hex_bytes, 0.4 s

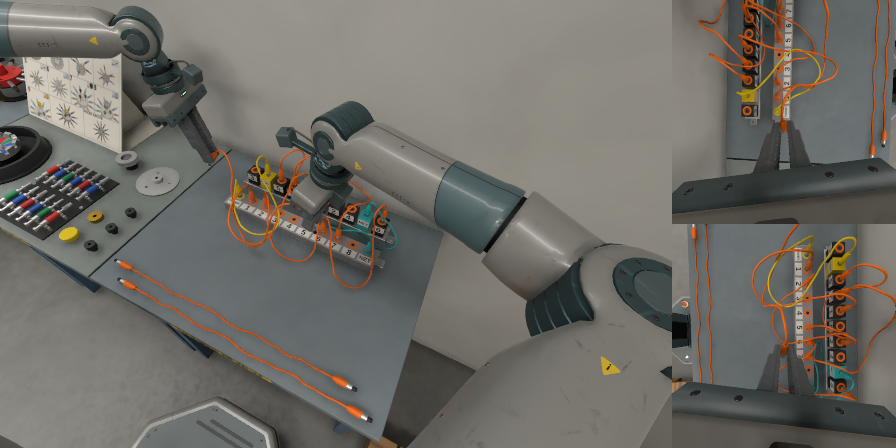R -12 501 389, -16 97 17, 57 -5 82, 13. L -262 490 566, 23 97 -2, -26 4 -96, 13. Base. Camera 682, 6 79 61, 100 -8 0

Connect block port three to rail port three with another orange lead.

BF5A0F93A7FBB658AFFFF92C46881581FB76761FFF800800800
